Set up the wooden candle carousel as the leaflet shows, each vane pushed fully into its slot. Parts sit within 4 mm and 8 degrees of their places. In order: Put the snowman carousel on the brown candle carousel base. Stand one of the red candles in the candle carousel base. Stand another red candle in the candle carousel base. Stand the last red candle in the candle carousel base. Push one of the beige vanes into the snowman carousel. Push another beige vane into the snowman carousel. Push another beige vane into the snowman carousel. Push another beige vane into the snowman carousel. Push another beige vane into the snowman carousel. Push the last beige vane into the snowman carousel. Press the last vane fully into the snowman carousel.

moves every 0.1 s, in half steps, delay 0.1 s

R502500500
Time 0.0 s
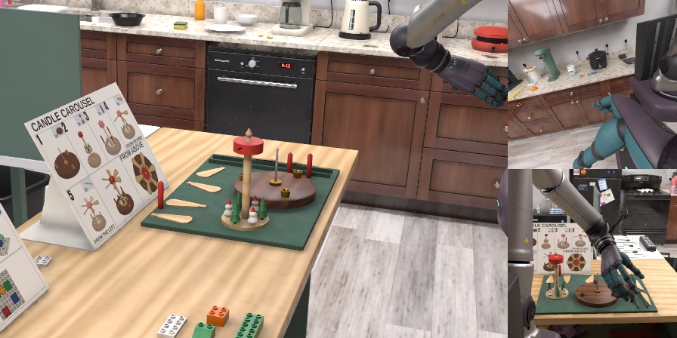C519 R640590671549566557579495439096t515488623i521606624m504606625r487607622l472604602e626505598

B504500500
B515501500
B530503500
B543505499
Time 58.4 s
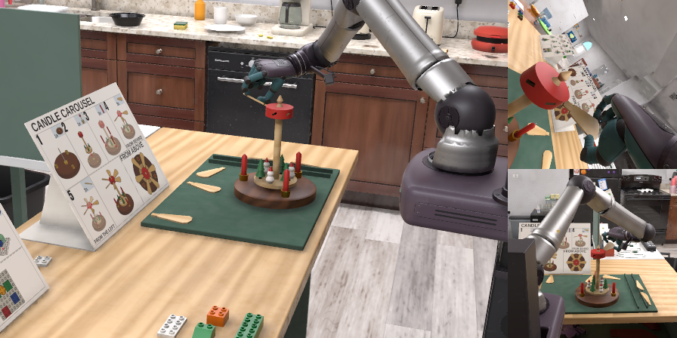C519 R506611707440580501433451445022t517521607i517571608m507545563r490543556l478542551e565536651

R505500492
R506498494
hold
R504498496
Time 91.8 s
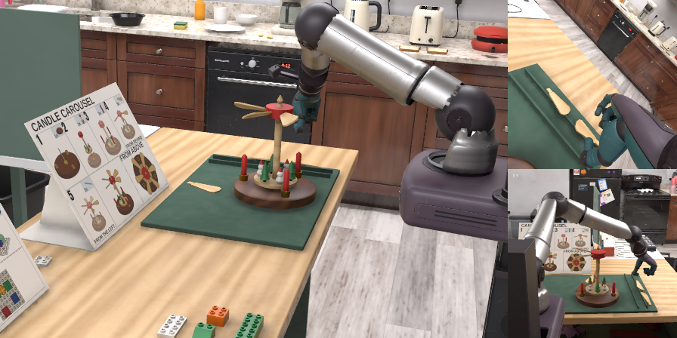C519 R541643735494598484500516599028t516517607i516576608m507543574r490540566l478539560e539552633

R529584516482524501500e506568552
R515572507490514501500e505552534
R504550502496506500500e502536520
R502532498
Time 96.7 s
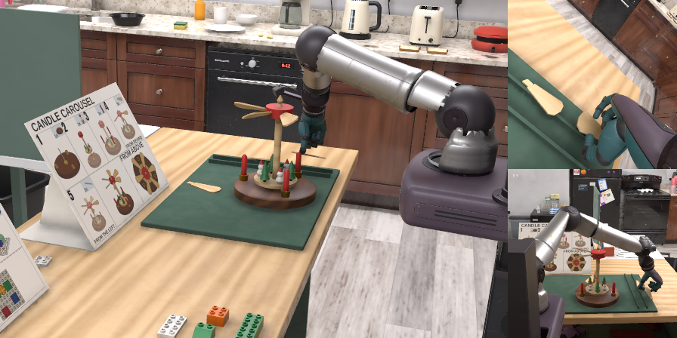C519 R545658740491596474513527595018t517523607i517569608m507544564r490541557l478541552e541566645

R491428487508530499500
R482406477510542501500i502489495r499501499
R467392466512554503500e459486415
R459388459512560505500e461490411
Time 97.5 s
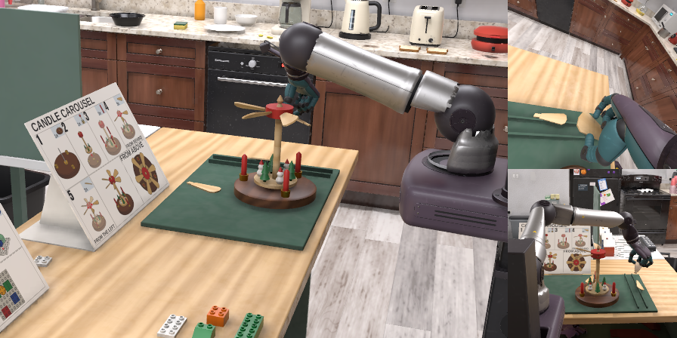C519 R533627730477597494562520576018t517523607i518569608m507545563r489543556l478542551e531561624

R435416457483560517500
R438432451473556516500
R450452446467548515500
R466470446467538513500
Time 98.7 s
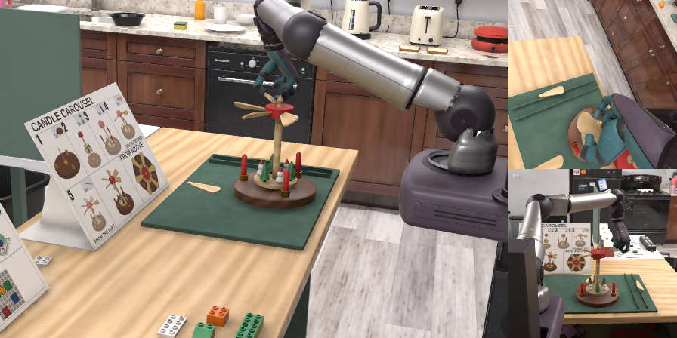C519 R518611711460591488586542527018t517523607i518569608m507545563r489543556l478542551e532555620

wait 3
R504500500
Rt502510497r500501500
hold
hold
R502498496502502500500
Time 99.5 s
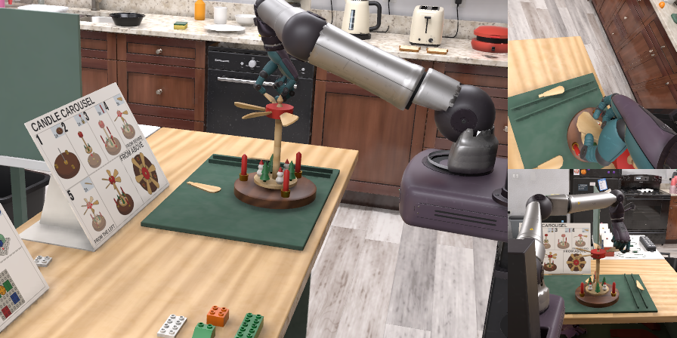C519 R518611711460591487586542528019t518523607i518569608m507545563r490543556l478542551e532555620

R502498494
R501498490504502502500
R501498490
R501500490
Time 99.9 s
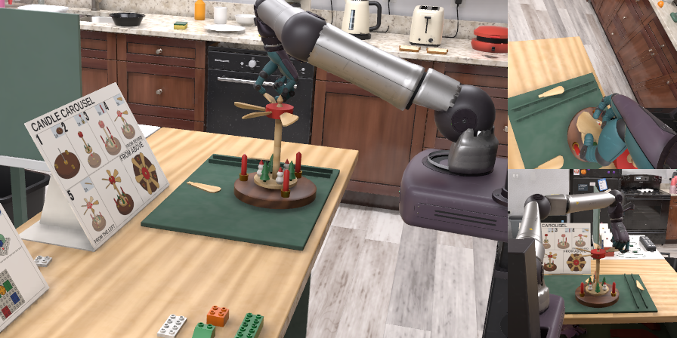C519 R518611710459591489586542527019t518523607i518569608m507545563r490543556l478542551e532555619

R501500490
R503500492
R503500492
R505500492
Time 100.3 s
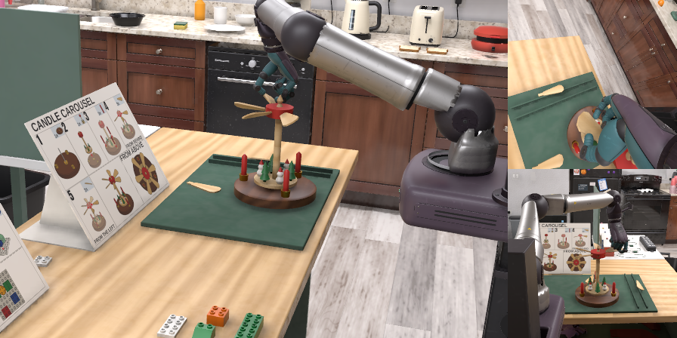C519 R518611709459591490586542527019t518523607i518569608m507545563r490543556l478542551e531555616

R503498492
R504498494
hold
R504500498
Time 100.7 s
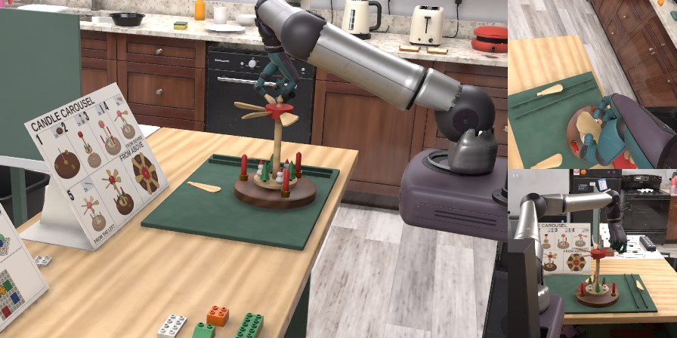C519 R518611707459591490586542527019t518523607i518569608m507545563r490543556l478542551e531554615

hold
hold
R502498498
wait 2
R504500498
R506500494
R505500490
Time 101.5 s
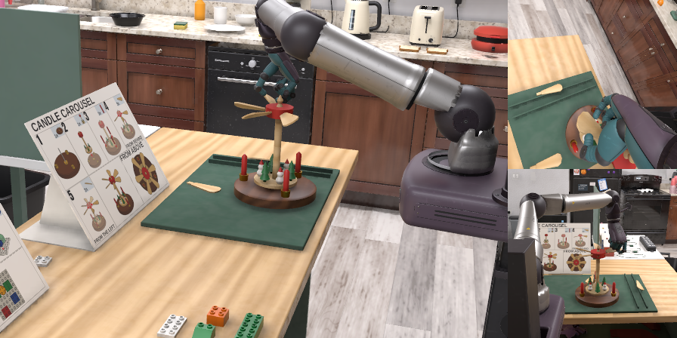C519 R518612707459591490586542527019t518523607i518569608m507545563r490543556l478542551e531554614

R505500486
R505500486
R505500488
R505500492
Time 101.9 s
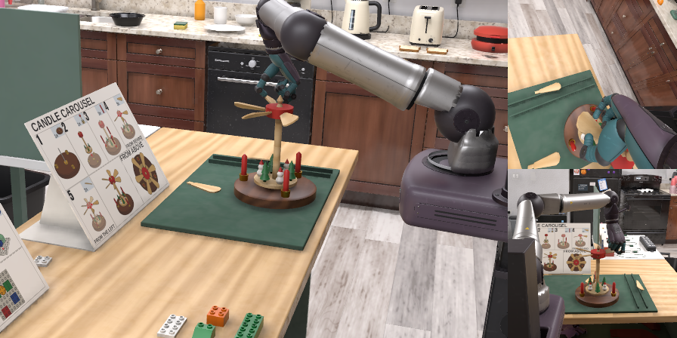C519 R519612705459591490586542527019t518523607i518569608m507545563r490543556l478542551e531554612

R504500494
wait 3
Rt500505498i500494497
Rt499500500i500499500
Rt500498500i500502500
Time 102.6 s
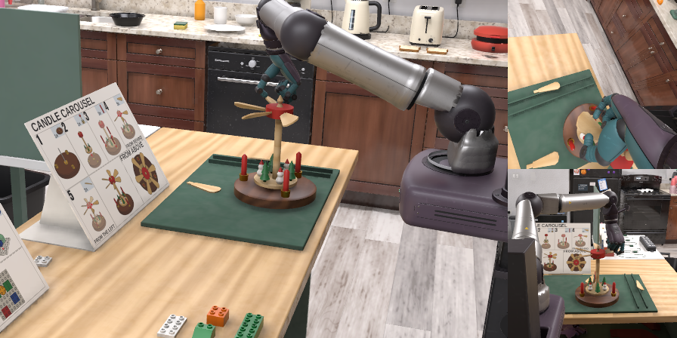C519 R519612704459591490586542527019t518523607i518569608m507545563r490543556l478542551e531554611

R504496500t499495500i500505500
R508484501t498493500i499509500m500499503r500499502l500499501
R514470505t498495500m500500506r500500504l501498505
R515456509504498500500t499498500m500498507r500499505l500499503
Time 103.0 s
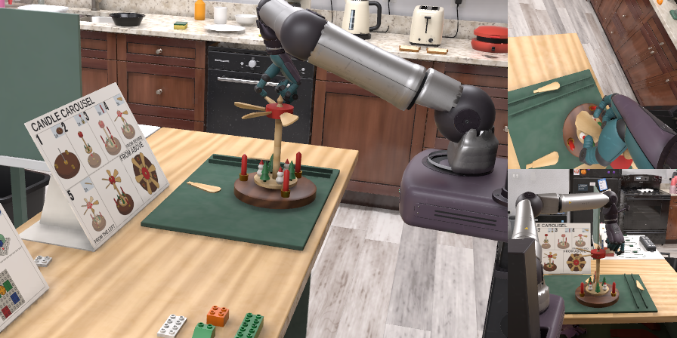C519 R519611704459591490586542527025t517519607i517573608m507544563r490543556l478542551e531553611

R507450512510494501500m500500506r501497505l501498505
R477448520518488499500i500500499m500500505r500497504l501499504e500498494
R446452526524484496500m500501504r500498503e494512494
R410468527528480494500r500500502e488528497
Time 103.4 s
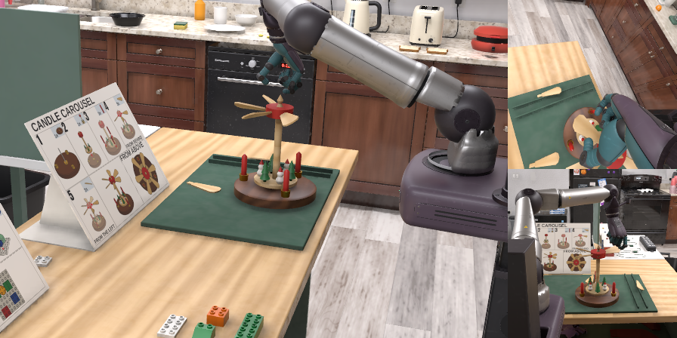C519 R520603706459591493585541532029t516517607i516577608m507543572r490540563l478539557e532550610

R389488523529478490500r500500502l500500501e484540499
R379512513527476488500l500500501e480554502
R380532505527476486500
R385552495523476484500r500501501
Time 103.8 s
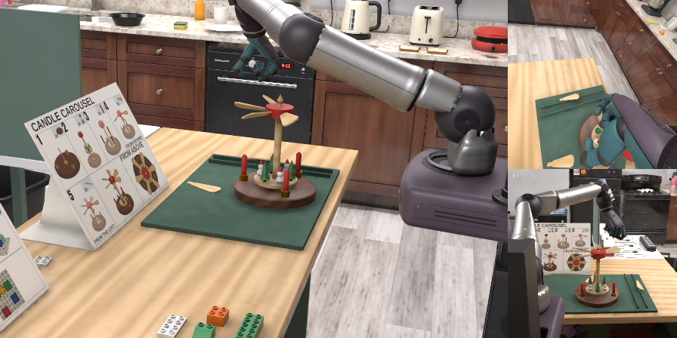C519 R500601711466594505582527551029t516517607i517577607m507544574r490540565l479539559e529559611

R392566484521476482500
R404578473517474481500
R417588466514474479500
R435598457510474479500e483576483
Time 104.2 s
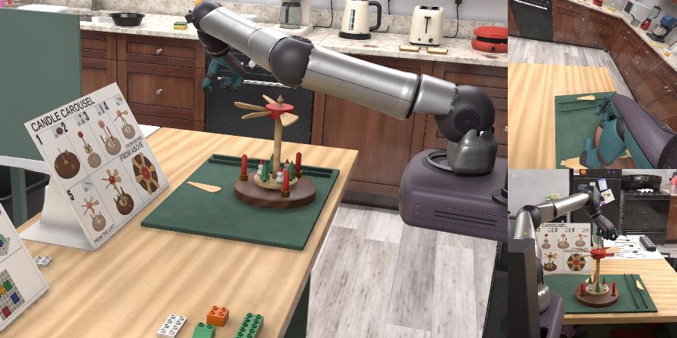C519 R481613708476596511575511565029t516517607i517577607m507544574r490540566l479539559e526571610

R452606452506476479500e486574475
R474608446502478480500e489572461
R494610442498480480500
R516608443493482483500
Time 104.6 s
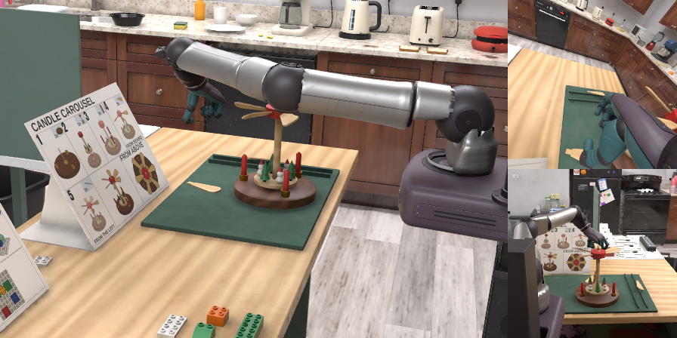C519 R473629701486598513566500575029t516517607i517577607m507544574r490540566l479539559e524581606

R530606446489482483500
R541598455487484485500
R545592464485488487500
R541580481487492491500e501534486
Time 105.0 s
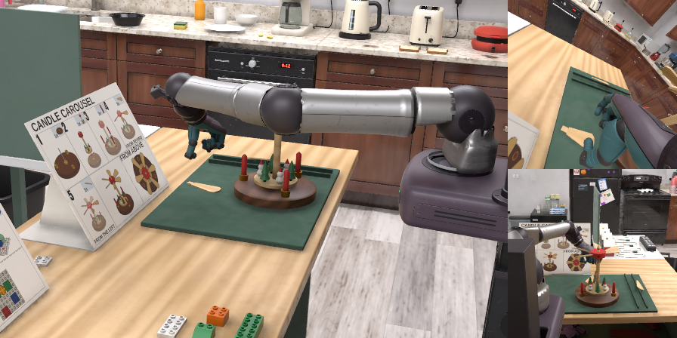C519 R477648691496600506558497582029t516517607i517577607m507544574r490540566l479539559e523589596

R530566494492496495500
R520546500
R512530503
R508516501
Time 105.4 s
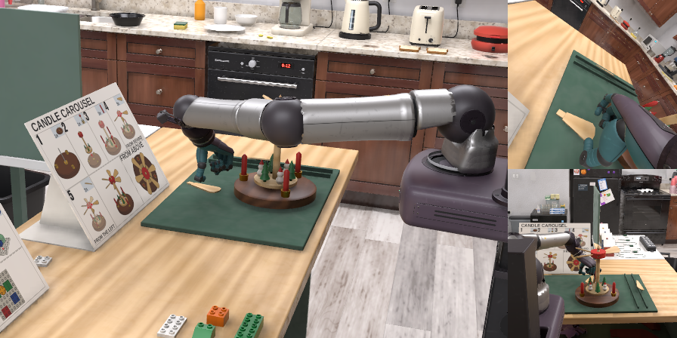C519 R483662689500600500555500584029t516517607i517577607m507544574r490540566l479539559e523594594

hold
hold
hold
R502510500
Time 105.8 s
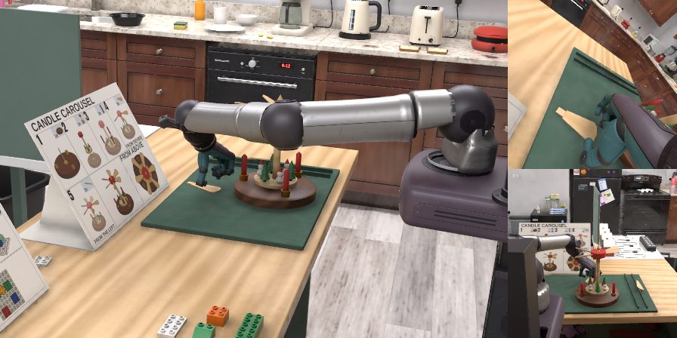C519 R483663689500600500555500584029t516517607i517577607m507544574r490540566l479539559e523595594

R502520500
R502526502
R500524502
R502516502
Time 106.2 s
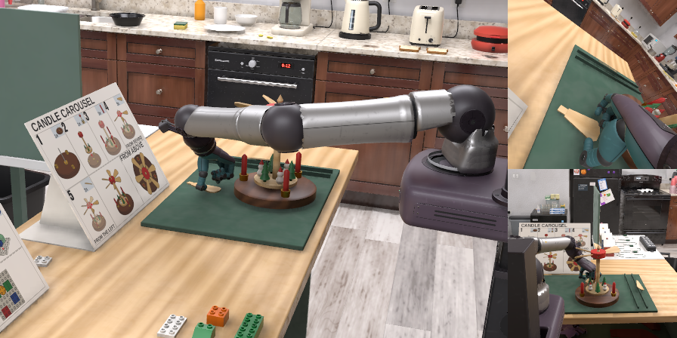C519 R483667689500600500555500584029t516517607i517577607m507544574r490540566l479539559e523596594

hold
R502500500
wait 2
Rt500506499i500495500
hold
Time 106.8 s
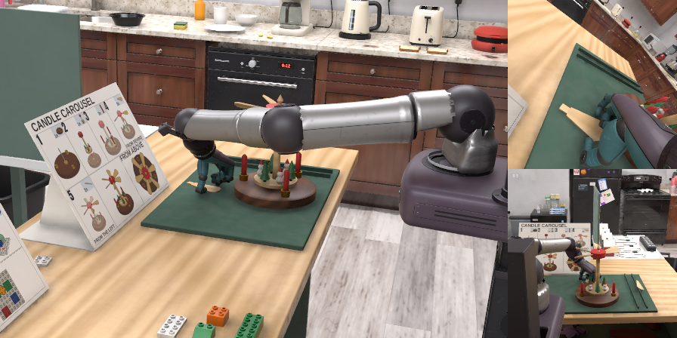C519 R483668689500600500555500584029t516517607i517577607m507544574r490540566l479539559e524597595

Rt500505500
Ri500496500
Ri500496500
Rt500497500i500500501
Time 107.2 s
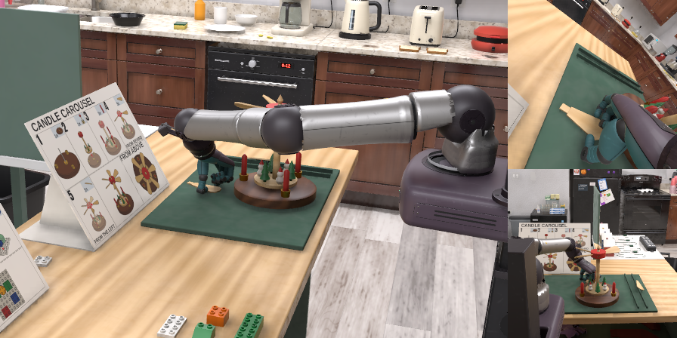C519 R483668689500600500555500584021t516522607i517572607m507544574r490540566l479539559e524597595

R504498500t500501499i500497499m500500499r500500499
R504496500t500505498i501495498m500500497r500500497l500500497
R502488500t500506499i501493498
R502476500t500507498i501492498m500500497r500500497l501500497
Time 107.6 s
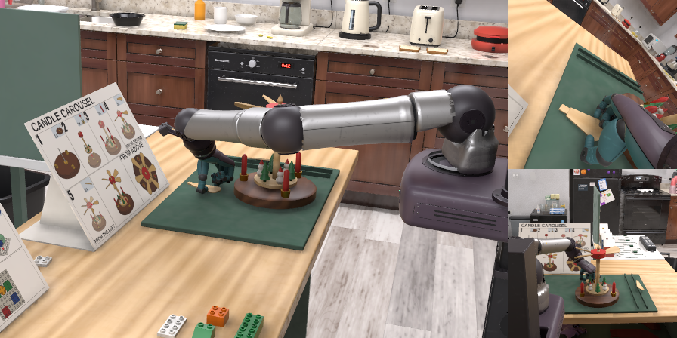C519 R483668689500600500555500584021t516522606i517571607m507544572r490540564l478539558e524597595

R502468502i501491497m500500497r500500497l501501498
R502466502t501509497m500500497l501501498
R502472502i502490496m500500497r500500497l500500498
R502478500t501510497i502489496m500500497r500500497l500500498
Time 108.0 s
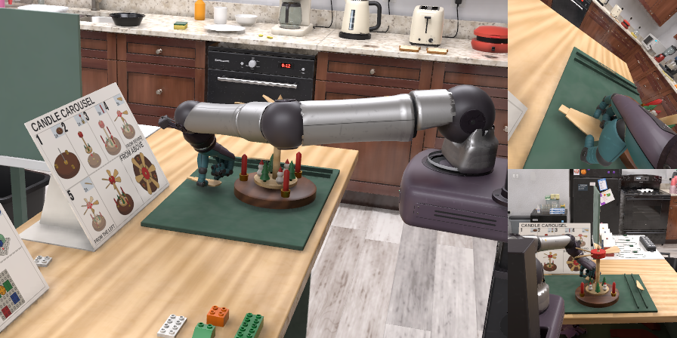C519 R483663689500600500555500584021t517522607i517571608m507544569r490540561l479540555e523595594

R504486500
Rt501511496m500500497r500501498l500501498
R502496502
hold
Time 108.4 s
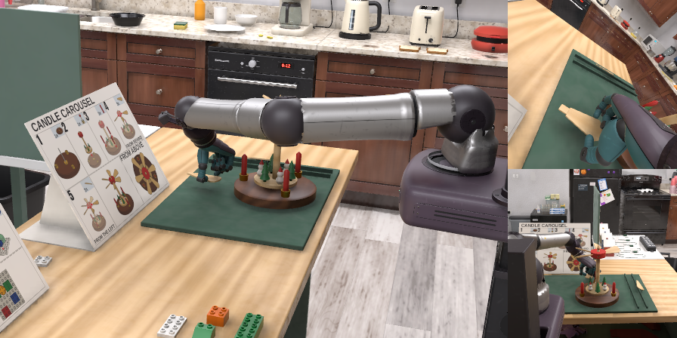C519 R483661689500600500555500584021t517522607i517570608m507544565r490541558l478541553e523593594

Rt500511496i502488495m500501498r500501498l500501499
hold
hold
R502480498500498500500r499501499e500500496
R502458494502496500500
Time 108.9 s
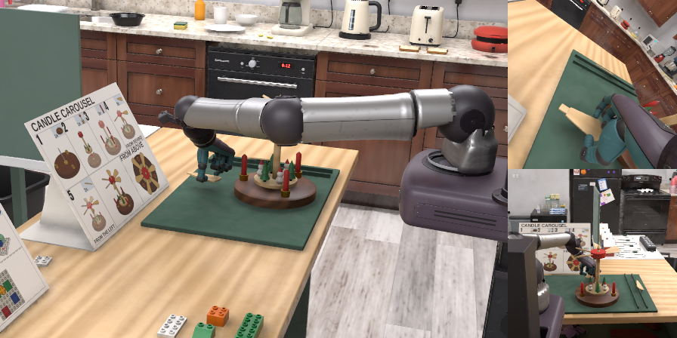C519 R483660689500600500555500584021t517522607i517570608m507545563r490542556l478542551e523593594

R499426484504494498500
R496402474506492498500
R497386462508490497500
R500380454508490497500e509448437
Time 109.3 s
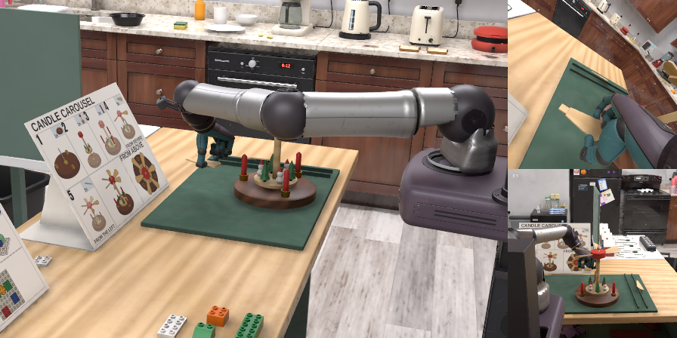C519 R482647686501600503551497586021t517522607i517570608m507545563r490543556l478542551e523588589

R508378449508492497500e513450435
R516378447508494497500e515450437
R526380448508494497500e521452432
R536382449508494497500
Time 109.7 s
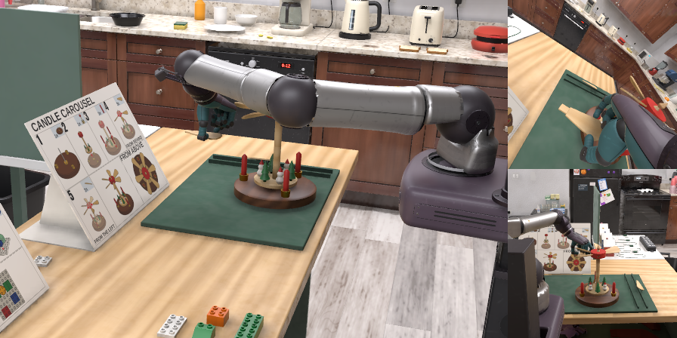C519 R483626677502600508547492588021t517522607i517570608m507545563r490543556l478542551e525579578

R550388450510494497500
R565392453510496497500
R579400458512498495500
R592408467512498495500e541472429
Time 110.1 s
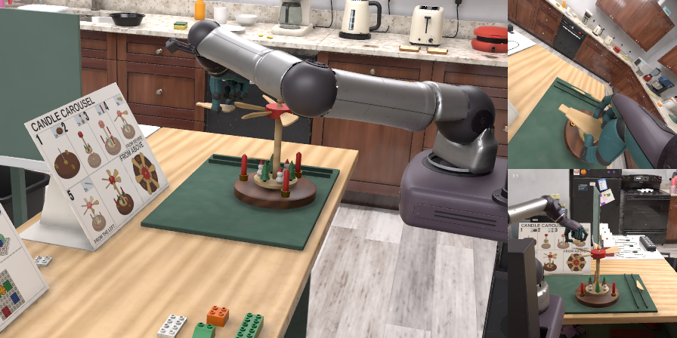C519 R492606668503599514544486589021t517522607i517570608m507545563r490543556l478542551e531570564

R604424474512498495500e543482429
R615436481514498497500
R626454490514498497500
R630470498514498495500
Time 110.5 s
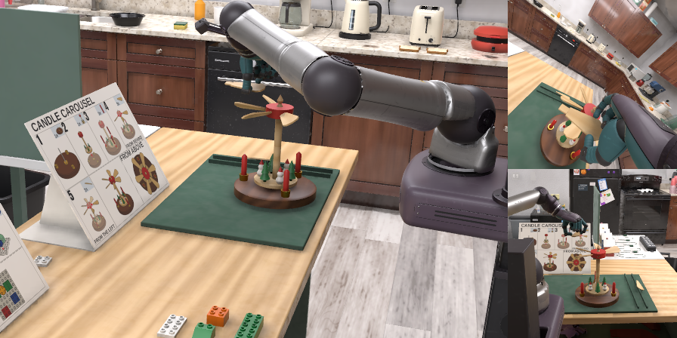C519 R510593664504598522542479588021t517522607i517570608m507545563r490543556l478542551e538565551

R633488506514498493500
R631504514514498493500e531514456
R630522520515496491500
R624538527515494489500
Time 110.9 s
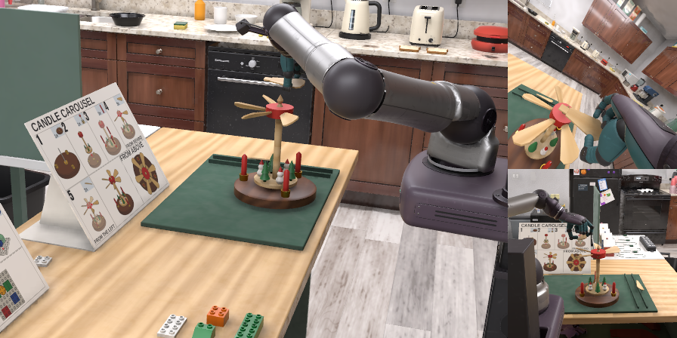C519 R533591665507595530540470587021t517522607i517570608m507545563r490543556l478542551e546564542

R615552531515492487500
R603564534515490487500
R579570534515488483500
R553568532513488483500
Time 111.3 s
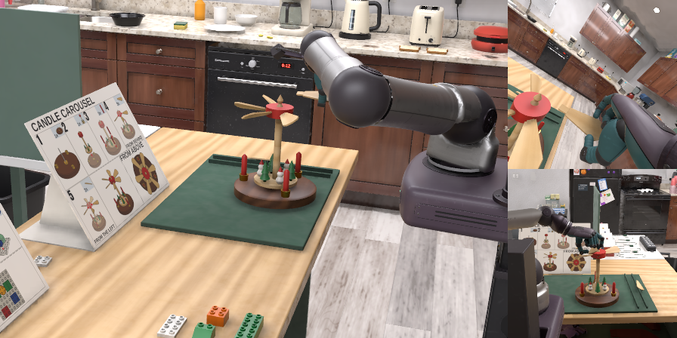C519 R553601670512592538532460586021t517522607i517570608m507545563r490543556l478542551e548566538

R516554527511488483500
R488538521507490487500
R475522514t499511496
R477512510502498498500
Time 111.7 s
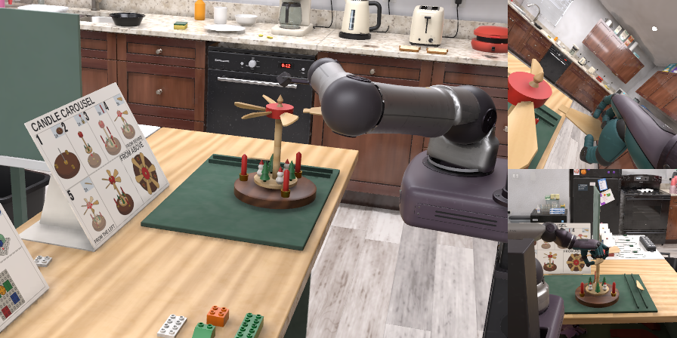C519 R555610675518587545521452585021t517522607i517570608m507545563r490543556l478542551e545572540

R486506507
hold
hold
hold
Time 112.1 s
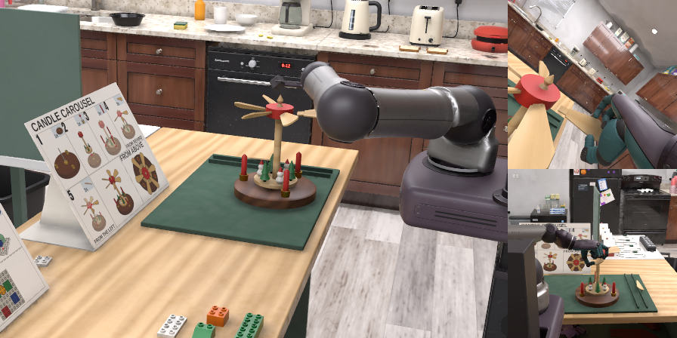C519 R552611676518587545521451585021t516522607i517571608m507545563r490543556l478542551e544573541

hold
hold
R502500502
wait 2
R500498504
R498498504500500502500
R496498506
R496498506
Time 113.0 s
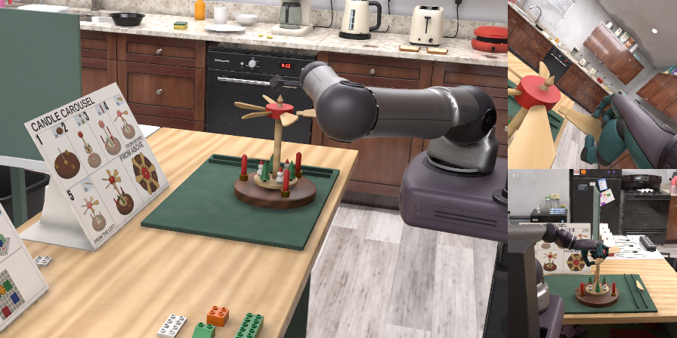C519 R552611676518587545522452585021t516522607i517571608m507545563r490543556l478542551e544573541

R496498506500500502500
R494500504
R494500504
R494500504
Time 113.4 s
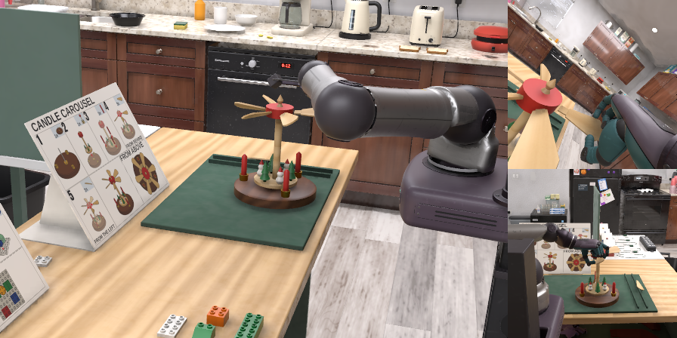C519 R551611677517587545522452585021t516522607i517571608m507545563r490543556l478542551e543573542

R494500504
R496500502
R498500502
R500500502
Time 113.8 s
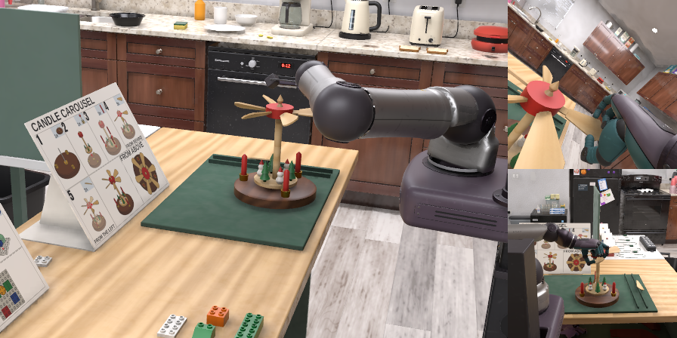C519 R549611678517587545522452585021t516522607i517571608m507545563r490543556l478542551e543574542

R500500502
hold
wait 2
R500500502
R498500504
